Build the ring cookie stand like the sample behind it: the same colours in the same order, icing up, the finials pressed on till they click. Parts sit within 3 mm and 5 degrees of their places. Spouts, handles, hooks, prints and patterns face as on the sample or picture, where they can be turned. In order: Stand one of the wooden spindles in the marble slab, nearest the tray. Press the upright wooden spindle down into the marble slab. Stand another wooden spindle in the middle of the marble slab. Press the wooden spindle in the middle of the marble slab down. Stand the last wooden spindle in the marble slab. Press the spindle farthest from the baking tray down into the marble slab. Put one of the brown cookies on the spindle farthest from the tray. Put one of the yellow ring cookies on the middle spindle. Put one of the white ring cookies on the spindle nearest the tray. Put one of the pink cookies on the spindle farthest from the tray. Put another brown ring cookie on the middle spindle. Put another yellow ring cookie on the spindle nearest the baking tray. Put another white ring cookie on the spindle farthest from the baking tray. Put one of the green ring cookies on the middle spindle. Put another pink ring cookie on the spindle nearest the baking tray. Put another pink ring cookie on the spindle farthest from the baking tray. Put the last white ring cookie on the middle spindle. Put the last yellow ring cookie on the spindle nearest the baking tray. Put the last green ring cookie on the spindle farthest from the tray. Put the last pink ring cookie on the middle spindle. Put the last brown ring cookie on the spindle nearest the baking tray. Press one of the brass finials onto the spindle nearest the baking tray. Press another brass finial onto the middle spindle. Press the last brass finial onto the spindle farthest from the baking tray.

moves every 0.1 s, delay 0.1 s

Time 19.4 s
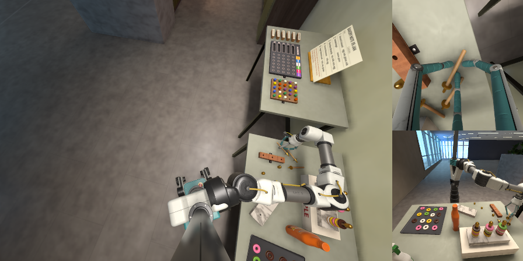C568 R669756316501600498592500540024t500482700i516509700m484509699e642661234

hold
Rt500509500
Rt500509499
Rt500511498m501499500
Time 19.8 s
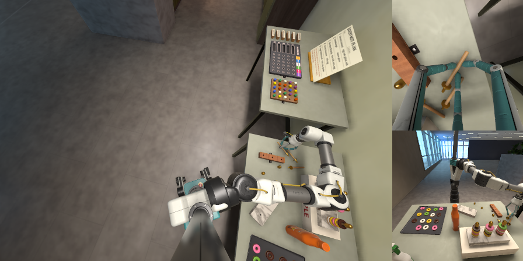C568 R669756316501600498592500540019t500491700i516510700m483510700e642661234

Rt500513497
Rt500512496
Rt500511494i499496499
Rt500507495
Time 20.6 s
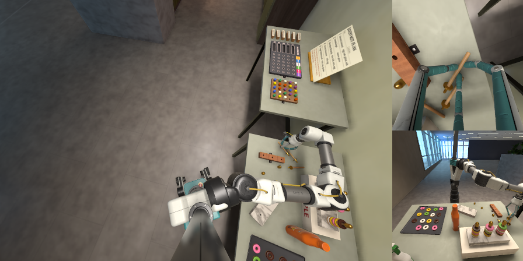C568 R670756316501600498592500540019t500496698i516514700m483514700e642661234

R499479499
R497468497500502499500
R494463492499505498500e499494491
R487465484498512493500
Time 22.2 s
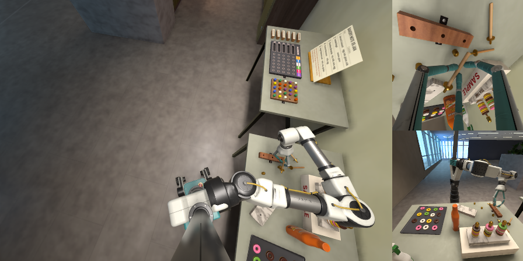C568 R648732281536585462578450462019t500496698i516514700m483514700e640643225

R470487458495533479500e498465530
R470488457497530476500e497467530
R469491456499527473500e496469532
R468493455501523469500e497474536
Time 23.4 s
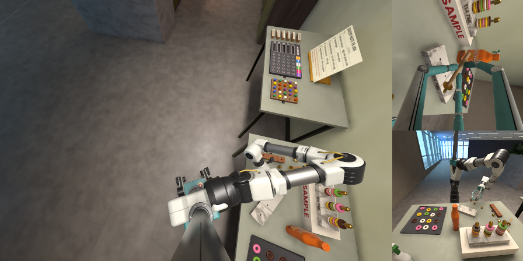C568 R622724240558543430471431434019t500496698i516514700m483514700e639630263

R470499453503518464500
R471499454504517464500
R473500454504516464500
R476503454504512465500
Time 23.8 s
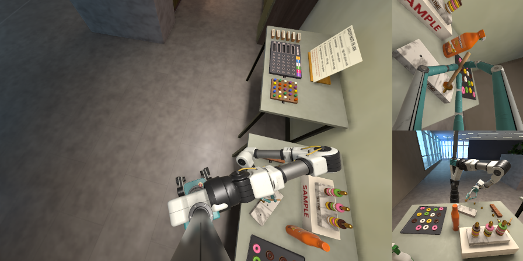C569 R613723225557524421437450440019t500496698i516514700m483514700e639647273

R481507453503509466500
R485510453503506467500
R489512454503503469500
R492511459503502473500
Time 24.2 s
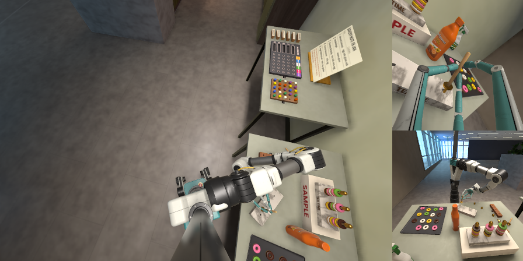C569 R607724211554506416419478446019t500496698i516514700m483514700e638663277

R494509467503501478500
R496506478502501485500
R497503487
hold
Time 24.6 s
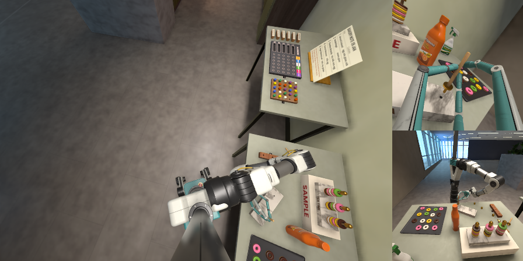C568 R605726202554496416416498446019t500496698i516514700m483514700e636675276

hold
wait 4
R499500500
hold
hold
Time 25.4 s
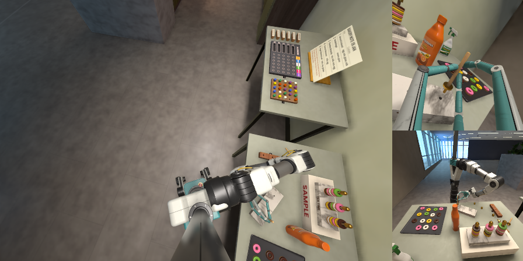C568 R605726201553495415415500447019t500496698i516514700m483514700e636676276

hold
hold
R499504501
R498509502
R497509502
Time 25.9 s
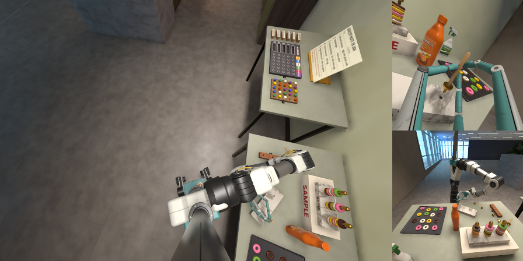C568 R605727201553495415415500447019t500496698i516514700m483514700e636676276

R498506501
hold
hold
hold
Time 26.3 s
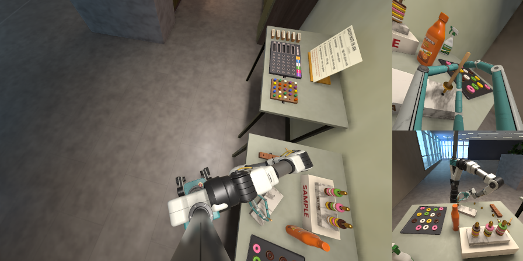C568 R605729202553495415415500447019t500496698i516514700m483514700e635678276

R499501499
R499502499
R499504499
R499506499
R499507499
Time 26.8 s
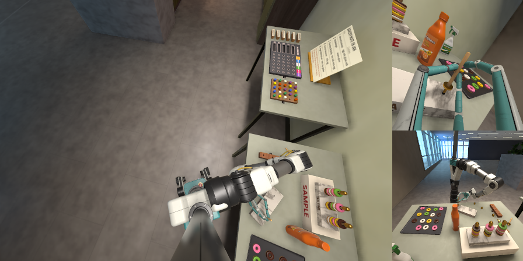C568 R605730202553495415415500447019t500496698i516514700m483514700e635679276

R499507499
R499505499
R499504499
hold
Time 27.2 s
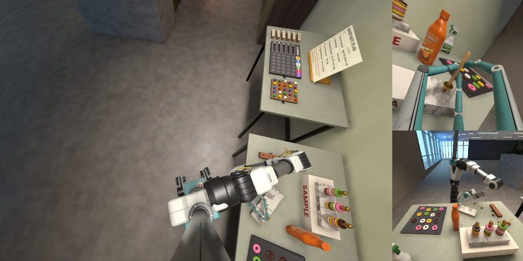C568 R605732202553495415415500447019t500496698i517514700m484514700e635680276

R500502499
hold
hold
Rt500496503i513507500m488507500
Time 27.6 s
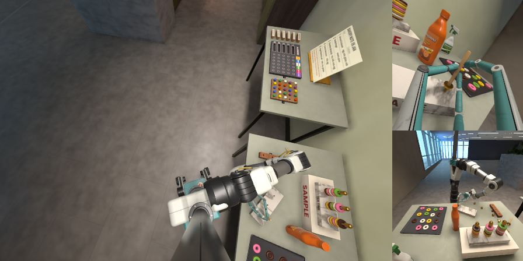C568 R605732202553495415415500447019t500496698i517514700m485514700e635681276

Rt500494504i512507500
Ri512508500m488507500
Rt500499500i506503499m491503499
Rt500503499i502499500m496499500
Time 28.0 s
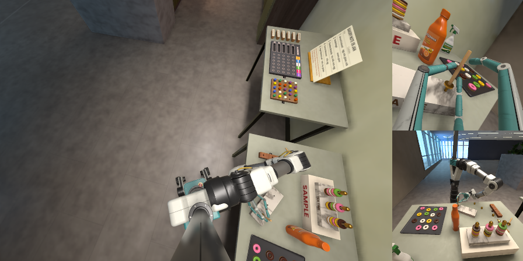C568 R605733202553495415415500447042t500490702i530521700m472521700e634681276

Rt500503498i500497500m499497500
Ri499497500
Rt500501499
hold
Rm500499500
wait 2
R499483499
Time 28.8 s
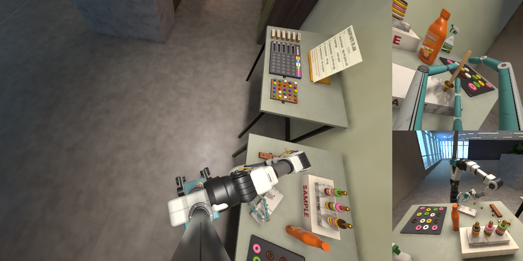C568 R605733202553495415415500447039t500494699i531518700m469518700e634681276

R499467499
R500453499
R499450497
R495463490
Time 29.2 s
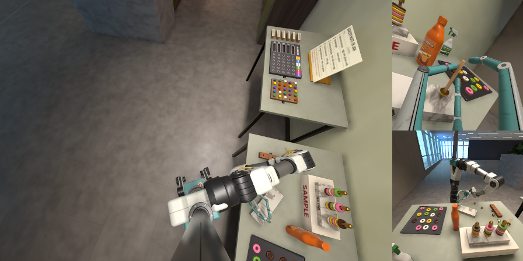C568 R605724202553496415415500447039t500494699i531518700m469518700e636676276

R491479482
R491495482
R494504487
R497508494
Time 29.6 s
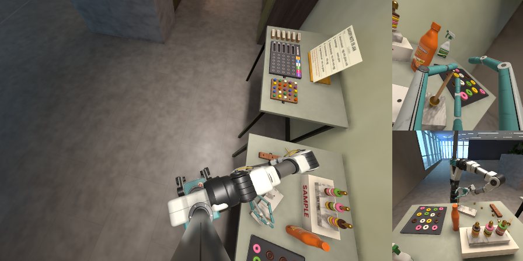C568 R603717198553496415415500447039t500494699i531518700m469518700e637672276

R498511498
R498513500
R498514500
R499516501e496508504
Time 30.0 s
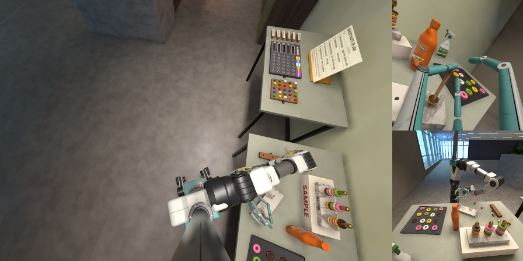C568 R603720198553494415415500447039t500494699i531518700m469518700e637675276

R499518501
R499520501
R499519501
R499515500
